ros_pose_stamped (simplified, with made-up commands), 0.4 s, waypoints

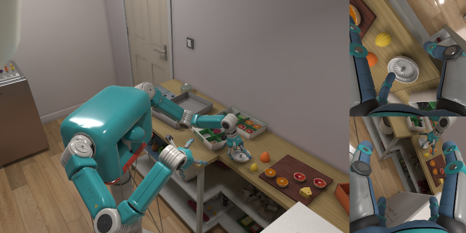R 426 -96 410, -4 77 -64, 100 3 -4, 126, tips 0 -73 123, 72 0 123, 0 72 123, -72 0 123. L 544 355 117, 26 6 -96, -41 -90 -17, 70, tips 0 41 123, 92 0 112, 0 -41 123, -96 0 109. Base. Camera 742 -916 1172, -34 77 -54, 92 39 -3
right_pose: {position: {x: 0.4258, y: -0.0956, z: 0.4098}, orientation: {x: -0.637, y: -0.642, z: -0.285, w: 0.317}}
right_gripper: {position: 0.1261}
right_thumb: {thumb_x: 0.0000, thumb_y: -0.0726, thumb_z: 0.1232}
right_index: {index_x: 0.0724, index_y: 0.0000, index_z: 0.1233}
right_middle: {middle_x: 0.0000, middle_y: 0.0724, middle_z: 0.1233}
right_ring: {ring_x: -0.0724, ring_y: 0.0000, ring_z: 0.1233}
left_pose: {position: {x: 0.5444, y: 0.3552, z: 0.1172}, orientation: {x: -0.967, y: 0.218, z: -0.121, w: 0.058}}
left_gripper: {position: 0.0695}
left_thumb: {thumb_x: 0.0000, thumb_y: 0.0415, thumb_z: 0.1233}
left_index: {index_x: 0.0921, index_y: 0.0000, index_z: 0.1121}
left_middle: {middle_x: 0.0000, middle_y: -0.0415, middle_z: 0.1229}
left_ring: {ring_x: -0.0958, ring_y: 0.0000, ring_z: 0.1085}
base: {forward: 0.0000, left: 0.0000, turn_left: 0.000}

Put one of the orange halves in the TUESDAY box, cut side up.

left_pose: {position: {x: 0.5616, y: 0.3392, z: 0.1154}, orientation: {x: -0.993, y: -0.030, z: -0.111, w: 0.011}}
left_gripper: {position: 0.0694}
left_thumb: {thumb_x: 0.0000, thumb_y: 0.0414, thumb_z: 0.1232}
left_index: {index_x: 0.0960, index_y: 0.0000, index_z: 0.1082}
left_middle: {middle_x: 0.0000, middle_y: -0.0416, middle_z: 0.1229}
left_ring: {ring_x: -0.0962, ring_y: 0.0000, ring_z: 0.1080}
base: {forward: 0.0002, left: 0.0000, turn_left: 0.000}
